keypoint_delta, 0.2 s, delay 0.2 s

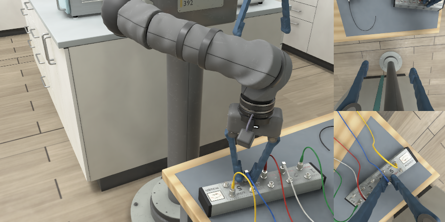R 165 492 547, 0 100 0, -97 0 23, 10. L 251 284 883, 0 100 0, -98 0 -21, 124. Camera 546, 0 52 86, 100 1 0

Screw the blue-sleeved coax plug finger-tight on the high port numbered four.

R500500500505500485496500515 L500500500
